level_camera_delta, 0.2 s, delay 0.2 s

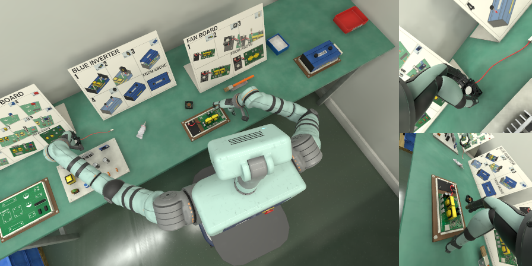R 106 1090 474, 1 100 0, -96 1 28, 81, tips 13 -10 103, 18 89 104, 3 90 105. L -607 1132 340, -1 100 0, 38 0 -93, 35, tips 13 -14 104, 17 -61 105, 3 -62 105. Base. Camera 1177, -1 95 32, 100 1 0

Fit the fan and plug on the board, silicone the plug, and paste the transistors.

R500500500 L543414519500529500485t501479495i500514497m500508498 B500500500
